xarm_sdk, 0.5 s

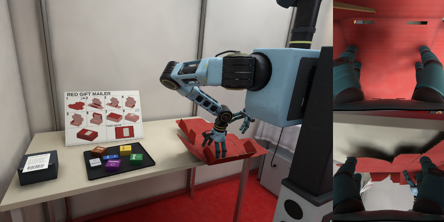R 479 -217 859, 13 72 -68, -99 4 -14, 112, tips 19 -66 131, 19 66 131, -19 66 131, -19 -66 131. L 331 62 801, 19 0 -98, 98 -4 19, 112, tips 19 65 132, 19 -66 131, -19 -66 131, -19 65 132. Base. Camera -376 666 1273, 87 -40 -28, -41 -91 4
right.set_servo_cartesian([479.0, -216.7, 858.8, -168.1, 45.9, -83.8])
right.set_gripper_position(850)
right.move_thumb(18.7, -66.2, 131.2)
right.move_index(18.6, 65.9, 131.2)
right.move_middle(-18.6, 65.8, 130.8)
right.move_ring(-18.6, -65.9, 131.2)
left.set_servo_cartesian([331.1, 62.5, 801.4, 168.8, -0.2, 87.7])
left.set_gripper_position(850)
left.move_thumb(18.5, 65.1, 131.8)
left.move_index(18.6, -65.9, 131.0)
left.move_middle(-18.6, -65.6, 131.0)
left.move_ring(-18.6, 65.2, 131.7)
base.move(0.0, 0.0, 0.0)

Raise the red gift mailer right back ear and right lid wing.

right.set_servo_cartesian([507.2, -215.8, 830.5, -163.4, 53.9, -78.8])
right.move_index(18.6, 65.6, 130.6)
right.move_middle(-18.6, 66.6, 130.8)
left.set_servo_cartesian([332.7, 62.8, 793.8, 166.7, -0.2, 87.9])
left.set_gripper_position(759)
left.move_thumb(18.5, 62.7, 132.4)
left.move_index(18.6, -58.6, 133.7)
left.move_middle(-18.6, -60.5, 133.6)
left.move_ring(-18.6, 61.6, 132.5)
base.move(0.0, 0.1, 0.0)
